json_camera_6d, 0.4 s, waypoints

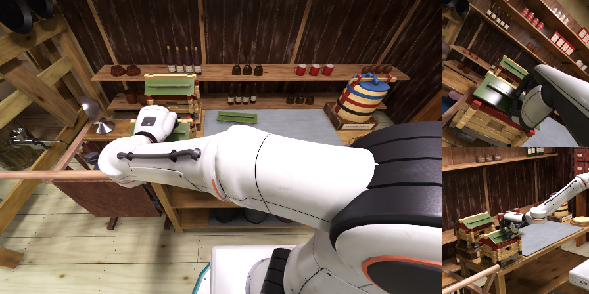R -213 -51 653, -2 19 98, 2 -98 19, 0, tips 25 52 154, 26 80 156, 9 64 89, -14 60 80, -31 59 73. Base. Camera 634, 0 -67 -74
{"arm": {"position": [-0.213, -0.051, 0.653], "rotation": [-1.000, -0.022, -0.014, 0.019, -0.981, 0.193], "gripper": 0.000, "thumb": [0.025, 0.052, 0.154], "index": [0.026, 0.080, 0.156], "middle": [0.009, 0.064, 0.089], "ring": [-0.014, 0.060, 0.080], "little": [-0.031, 0.059, 0.073]}, "base": [0.000, 0.000, 0.000]}

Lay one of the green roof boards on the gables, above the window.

{"arm": {"position": [-0.213, -0.045, 0.660], "rotation": [-1.000, -0.022, -0.012, 0.019, -0.981, 0.192], "gripper": 0.000, "thumb": [0.025, 0.058, 0.151], "index": [0.027, 0.073, 0.153], "middle": [0.009, 0.064, 0.089], "ring": [-0.015, 0.060, 0.080], "little": [-0.030, 0.059, 0.073]}, "base": [0.000, 0.000, 0.001]}
